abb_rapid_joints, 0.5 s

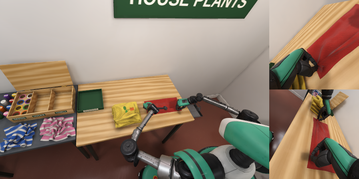R joints 68 50 -74 95 90 -53 -35, 513 -123 19, 0 -1 -100, 34 94 -1, 0, tips 15 40 122, 17 54 123, 7 45 63, -10 43 56, -22 41 51. L joints 63 49 -69 103 42 -64 46, 554 161 20, -4 2 -100, -99 16 4, 0, tips 16 -42 123, 17 -55 124, 7 -45 63, -11 -43 56, -22 -42 51. Torso joints 234. Base. Camera 73 516 971, 60 -24 -76, -26 -96 10
T_ROB_R: MoveAbsJ [68.5,50.2,-74.2,95.3,90.3,-52.6,-34.5], vmax, fine, tool0;
T_ROB_R: g_MoveTo 0.0;
T_ROB_R: Set_thumb [15.4,40.4,122.1];
T_ROB_R: Set_index [16.5,54.2,123.4];
T_ROB_R: Set_middle [6.7,45.1,62.6];
T_ROB_R: Set_ring [-9.9,43.2,55.7];
T_ROB_R: Set_little [-21.6,41.5,51.2];
T_ROB_L: MoveAbsJ [62.7,48.8,-68.7,102.6,42.2,-63.7,46.5], vmax, fine, tool0;
T_ROB_L: g_MoveTo 0.0;
T_ROB_L: Set_thumb [15.9,-41.6,122.8];
T_ROB_L: Set_index [16.9,-54.5,124.2];
T_ROB_L: Set_middle [6.6,-44.9,62.6];
T_ROB_L: Set_ring [-10.5,-43.1,55.7];
T_ROB_L: Set_little [-22.1,-41.7,50.8];
Set_torso [234.2];
Set_base [0.0,0.0,0.0];

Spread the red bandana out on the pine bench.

T_ROB_R: MoveAbsJ [67.8,51.0,-73.7,95.2,91.8,-52.6,-37.0], vmax, fine, tool0;
T_ROB_R: Set_thumb [15.6,33.2,123.9];
T_ROB_R: Set_index [16.1,60.7,125.1];
T_ROB_R: Set_middle [6.7,43.6,69.2];
T_ROB_R: Set_ring [-9.9,41.6,61.4];
T_ROB_R: Set_little [-21.6,40.5,55.3];
T_ROB_L: MoveAbsJ [62.9,50.6,-70.3,104.7,40.5,-61.9,48.7], vmax, fine, tool0;
T_ROB_L: g_MoveTo 4.9;
T_ROB_L: Set_thumb [15.1,-31.1,124.6];
T_ROB_L: Set_index [15.5,-62.2,125.6];
T_ROB_L: Set_middle [6.6,-43.5,73.8];
T_ROB_L: Set_ring [-10.4,-41.0,63.2];
T_ROB_L: Set_little [-21.1,-38.7,59.1];
